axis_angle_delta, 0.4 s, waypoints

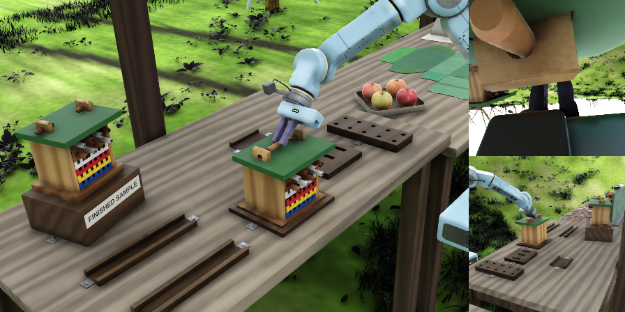R 473 465 188, 0 72 -69, -100 1 1, 11. Base. Camera -295 1334 771, 64 -60 -47, -71 -70 -8

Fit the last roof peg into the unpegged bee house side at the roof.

position: 0.2 0.3 -0.4; rotation: -0.83 -0.41 0.37 1.2; gripper: 0.8
base: 0.0 0.0 0.0
